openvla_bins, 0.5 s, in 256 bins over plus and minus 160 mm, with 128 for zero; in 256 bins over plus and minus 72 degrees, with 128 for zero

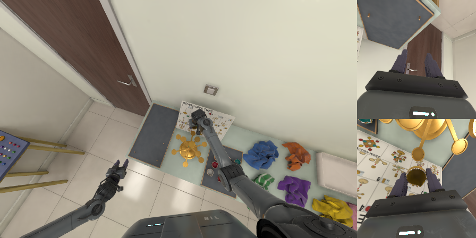R 123 56 923, 1 36 93, -97 24 -8, 50. L -370 285 789, -7 -36 93, -100 9 -4, 47. Base. Head -6 69. Camera 1078, 0 -36 -93

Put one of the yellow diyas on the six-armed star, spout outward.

48 168 126 128 118 103 107 128 128 128 128 128 128 128 128 128 128 128 128
